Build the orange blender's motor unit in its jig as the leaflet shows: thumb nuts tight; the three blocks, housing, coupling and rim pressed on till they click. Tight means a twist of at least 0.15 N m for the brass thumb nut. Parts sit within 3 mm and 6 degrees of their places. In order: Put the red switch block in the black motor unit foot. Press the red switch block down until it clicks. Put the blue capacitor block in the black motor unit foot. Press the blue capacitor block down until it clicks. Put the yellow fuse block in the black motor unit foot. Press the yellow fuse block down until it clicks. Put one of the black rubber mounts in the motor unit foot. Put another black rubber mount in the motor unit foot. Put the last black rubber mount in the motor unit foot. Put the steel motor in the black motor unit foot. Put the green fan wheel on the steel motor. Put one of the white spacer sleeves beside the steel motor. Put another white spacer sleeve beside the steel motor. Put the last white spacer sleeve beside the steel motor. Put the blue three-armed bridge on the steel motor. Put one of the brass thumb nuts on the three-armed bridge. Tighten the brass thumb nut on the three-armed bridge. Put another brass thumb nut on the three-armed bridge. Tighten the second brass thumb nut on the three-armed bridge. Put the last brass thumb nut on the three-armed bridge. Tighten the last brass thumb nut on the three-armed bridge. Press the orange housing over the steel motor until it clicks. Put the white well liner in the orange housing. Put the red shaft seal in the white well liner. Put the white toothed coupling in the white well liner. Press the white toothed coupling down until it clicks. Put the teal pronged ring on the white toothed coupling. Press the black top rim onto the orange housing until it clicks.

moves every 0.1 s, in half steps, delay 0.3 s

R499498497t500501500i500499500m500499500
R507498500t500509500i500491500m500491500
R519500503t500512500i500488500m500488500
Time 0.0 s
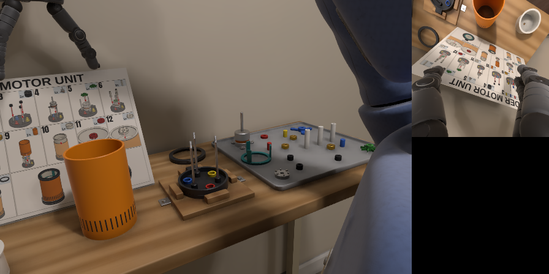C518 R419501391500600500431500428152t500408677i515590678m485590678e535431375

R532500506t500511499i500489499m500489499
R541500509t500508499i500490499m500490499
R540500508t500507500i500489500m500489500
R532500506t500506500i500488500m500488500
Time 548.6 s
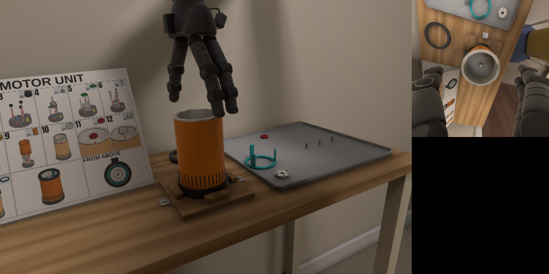C518 R493521382500600500558500419152t500408676i515590678m485591678e555395459

R542532562500482500500t500509500i500489500m500489500
R547536571500478500500t500507500i500489500m500489500
R551538576500476500500t500507500i500489500m500489500
R551540576500476500500t500506500i500489500m500489500e594520524
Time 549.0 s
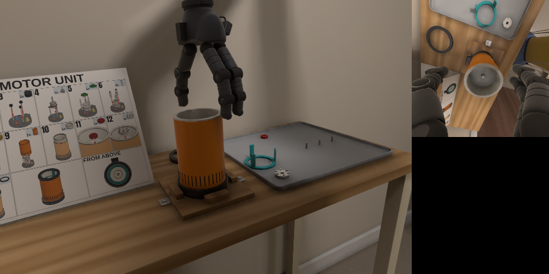C518 R498525390500600500565500424135t500420677i515577678m485578678e562397463

R549540575500476500500t500507500i500489500m500489500e592518520
R551540576502476501500t500507500i500489500m500489500e590520516
R550538578502478501500t500508500i500489500m500489500e591516514
R553540577500478500500t500509500i500488500m500489500e585518509
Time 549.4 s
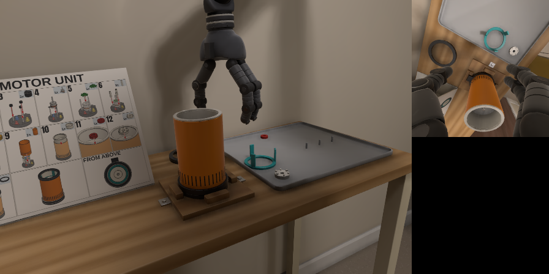C518 R509535408500600499578499438113t500429677i515564678m485564678e582402469

R553540577500476500500t500509500i500488496m500488497
R550540578502476501500t500509499i500488490m500488491
R551540576502478501500t500509499i500487483m500488485
R551538576503478500500t500509500i500489486m500489485e582538500
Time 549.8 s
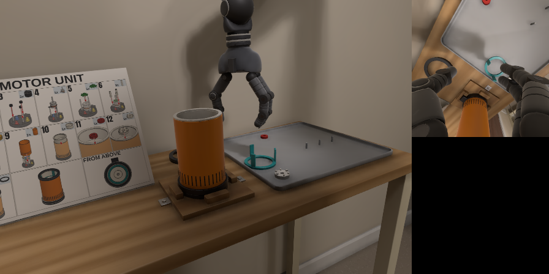C518 R520544426500600499588499453090t500439677i515550678m485551678e601406472

R551538576503476500500t500512493i500490492m500489491e575540495
R547536571500478500500t500512488i500496497m500491496e562522496
R542532562500480500500t500512484i500496499m500497498e545512496
R532524548502486501500t500511488i500496499m500496499e535510496
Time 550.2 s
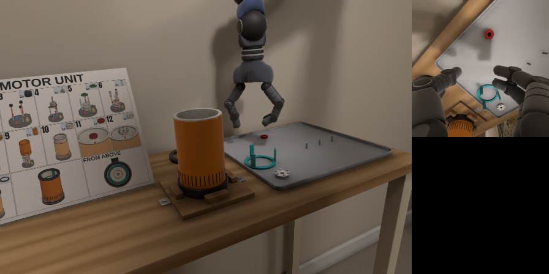C518 R532554444500600500595499470062t500450676i515533661m485534662e618411472

R521514532502490501500t500509493e527506497
R511504513t500507498e511506498
Rt500495504m500499500e503502500
R500496497t500496503i500497500m500498500
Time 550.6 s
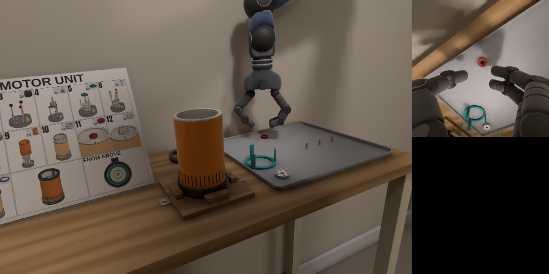C518 R540561457500600499599500483040t500466660i515528660m485528660e629415471

Rt500501499i500500501m500500501
Rt500503497i500503500m500503500
Rt500505496i500502499m500501499
Rt500503499i500499500m500500499
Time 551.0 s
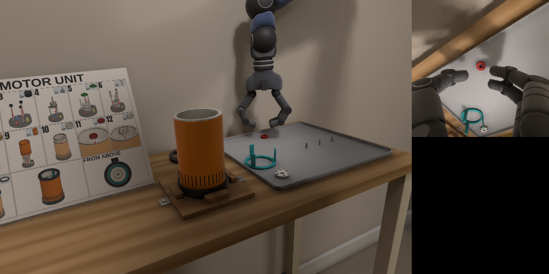C518 R541561458500600499599500485038t500465661i515526660m485526660e630415471

Ri500498500m500498500
Rt500503500i500497500m500497500
Rt500501500i500499500m500500501
Ri500501500
Rt500500501
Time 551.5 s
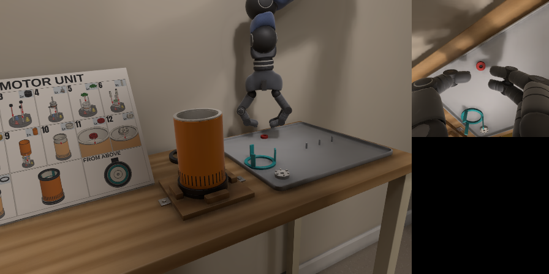C518 R541561458500600499599500485033t500471658i515526660m485526660e630415471

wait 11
R501496498
hold
hold
hold
R501512496e500516500
R501528496e501538498
R502536494e510548497
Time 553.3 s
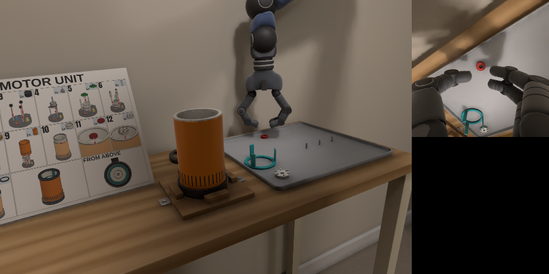C518 R541561459500600499599500485032t500472659i515527660m485526660e630415471

R501536496e500540497
R501530496
R501518496502500501500
R501506496
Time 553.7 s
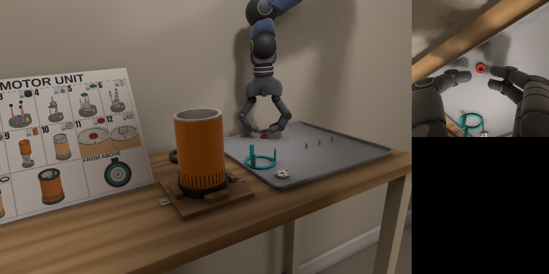C518 R541567458500600499599500485032t500472659i515527660m485526660e630421471

hold
hold
R501498498
Rt500504500i500496500m500496500
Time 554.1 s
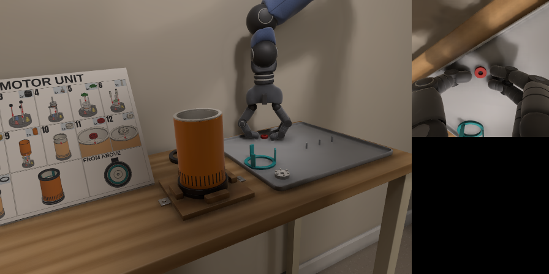C518 R541572458500600500599500485032t500472658i515527660m485527660e630424470

R500496497t500505500m500495500
Ri500495500
Rt500503500i500495500m500495500
Rt500502500i500496500m500495500
Rt500503500i500496500m500495500
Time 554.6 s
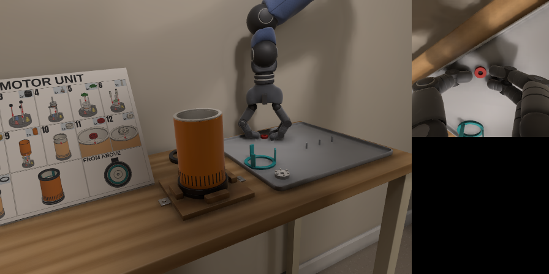C518 R541571458500600500599500485027t500475658i515524660m485524660e630424470

Rt500503500i500495500m500495500
Rt500504500m500495500
Rt500499500i500501500m500495500
Rm500495500
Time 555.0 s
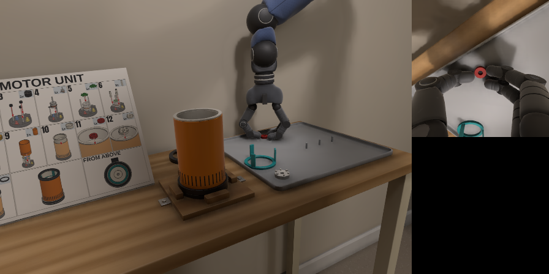C518 R541571458500600500599500485018t500478659i515520660m485518660e630424470

Rm500495500
Rm500495500
Rt500502500i500499500m500500499
Rt500504499i500497499m500500499
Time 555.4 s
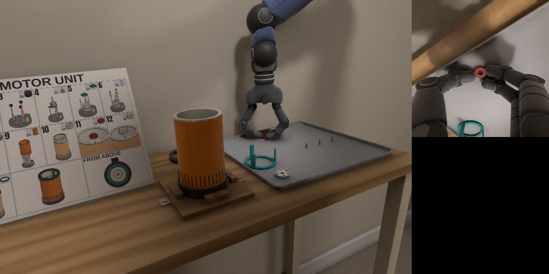C518 R541571458500600500599500485015t500479659i515519660m485513660e630424470

Rm500500499
Rt500503499
Rm500499500
Ri500497499
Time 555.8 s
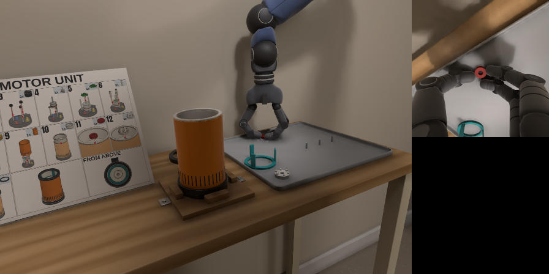C518 R541571458500600500599500485012t500480659i515519660m485510659e630424470

Rt500503499m500499500
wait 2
R501484498
R499470494
R490456480
R480448463
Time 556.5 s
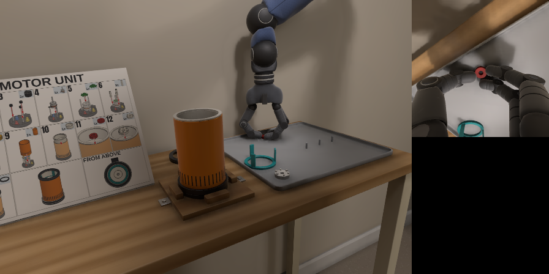C518 R541571458500600500599500485010t500481659i515519660m485508659e630424470

R465446443
R454446427e449482505
R451448420
R450448419
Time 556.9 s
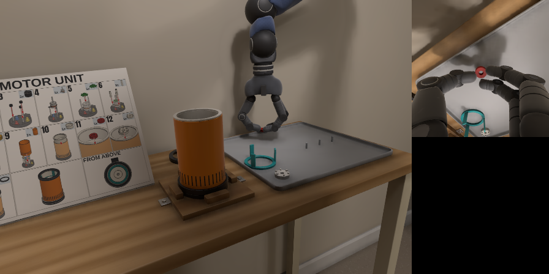C518 R539563454500600500599500485010t500481659i515519660m485508659e630421471

R453450419
R451448420
R451448420e428478500
R451448420e421472497
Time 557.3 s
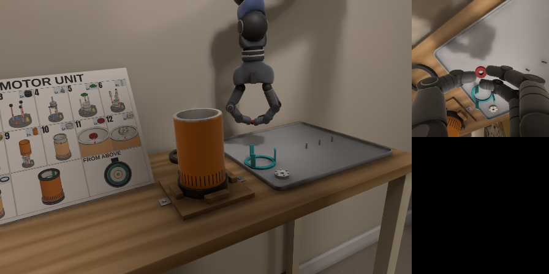C518 R528552438500600500599500485010t500481659i515519660m485508659e619417472

R451448420
R451448420
R451448420
R453448419e416468484
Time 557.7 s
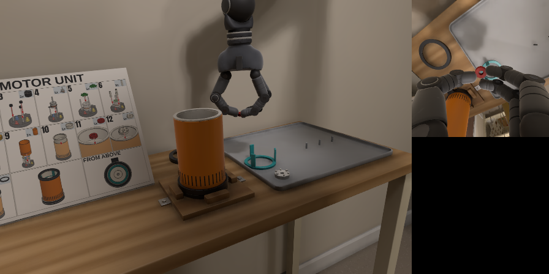C518 R518541421500600500599500485010t500481659i515519660m485508659e602412472

R451450420e403434474
R450448419e406434469
R450446419e418458470
R455454423e428476473
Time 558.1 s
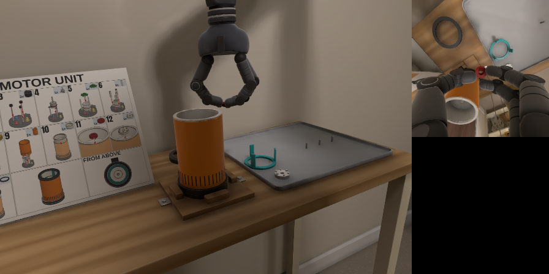C518 R507530403500600500599500485010t500481659i515519660m485508659e582406469

R462482436
R474516451
R484532474
R494532491
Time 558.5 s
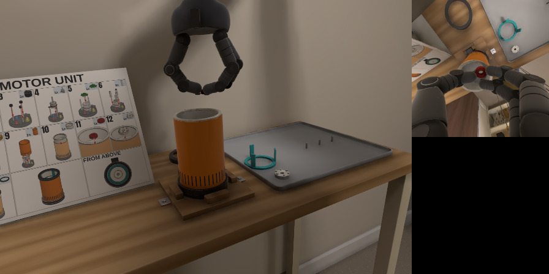C518 R496519386500600500599500485010t500481659i515519660m485508659e561394461

R502518497
R502504497
hold
hold
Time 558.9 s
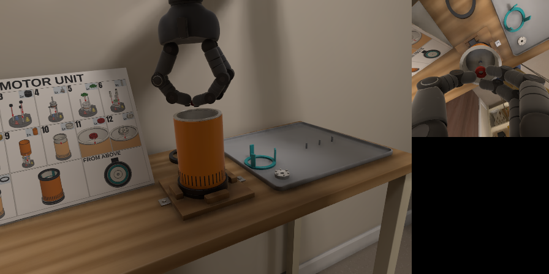C518 R492524380500600500599500485010t500481659i515519660m485508659e553399459

hold
hold
hold
R500508497
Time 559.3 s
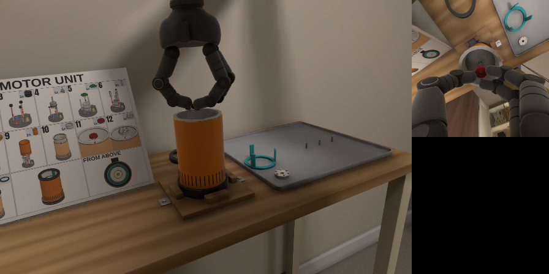C518 R492525380500600500599500485010t500481659i515519660m485508659e553400459

R498518499
R498520499i500496498m500499500
R500514497
R500506497
hold
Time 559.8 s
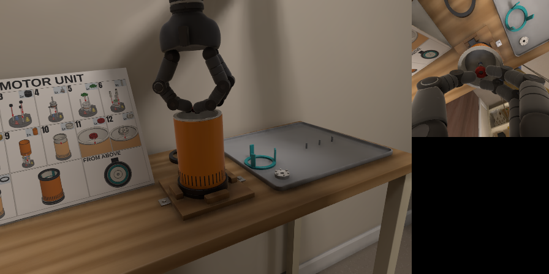C518 R492527380500600500599500485010t500481659i515519660m485508659e553402459

hold
hold
hold
hold
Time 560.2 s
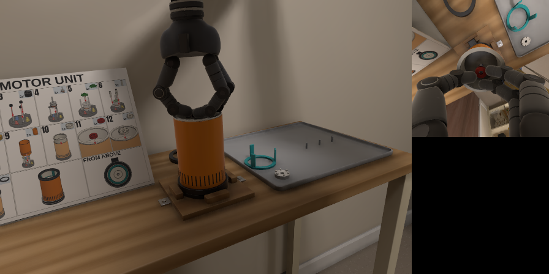C518 R492530380500600500599500485010t500481659i515519660m485507659e553403459

hold
R501498496
R502498497
R502498497
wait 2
